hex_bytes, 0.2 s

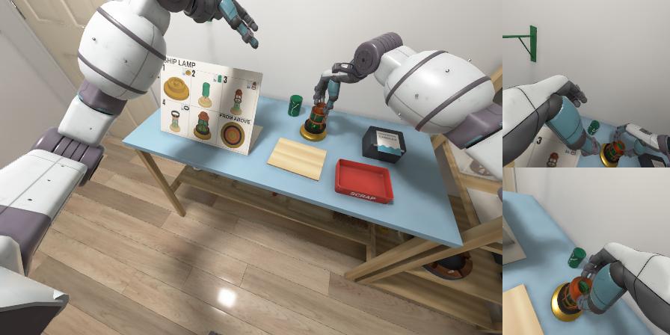R 278 425 655, -8 100 -1, -13 0 99, 42, tips 20 25 153, 34 87 155, 8 87 155. L 2 194 659, 77 64 2, 3 0 -100, 95, tips 21 0 153, 29 -115 155, 6 -115 155. Base. Camera 570, 0 78 62, 100 0 0

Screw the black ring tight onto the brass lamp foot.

8018087D881B89078293B8057AF8027FA857800800849800800800800800800800349800800800800800800800800800800800800
